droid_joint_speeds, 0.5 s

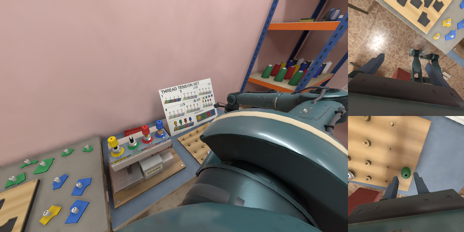R joints 87 114 -111 85 94 -67 -39, 172 -673 845, 0 0 -100, 17 -98 0, 41. L joints -6 114 26 123 120 -92 40, 323 329 1112, 0 0 -100, 0 -100 0, 110. Torso joints 397. Base. Head -51 37. Camera 84 -68 1339, 50 -62 -60, -78 -63 0

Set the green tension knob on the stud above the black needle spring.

[0.00, -0.03, -0.07, -0.03, 0.02, 0.07, -0.01, 0.63, 0.00, 0.00, 0.00, 0.00, 0.00, 0.00, 0.00, 0.00, 0.000, 0.000, 0.000, 0.000, 0.00, 0.00]
